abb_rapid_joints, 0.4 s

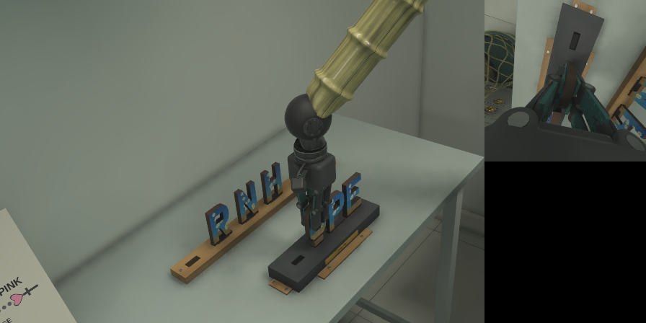R joints 148 -7 16 106 -5 -42 140, 694 -30 964, 0 0 -100, 87 -49 0, 11. Torso joints 561. Camera 532 886 1704, 26 -80 -54, -96 -24 -12
MoveAbsJ [148.4,-6.7,16.5,106.4,-4.8,-41.8,140.1], vmax, fine, tool0;
g_MoveTo 11.4;
Set_torso [561.0];

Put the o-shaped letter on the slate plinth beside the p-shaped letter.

MoveAbsJ [147.0,-6.6,16.6,106.8,-5.7,-40.0,140.9], vmax, fine, tool0;
g_MoveTo 0.0;
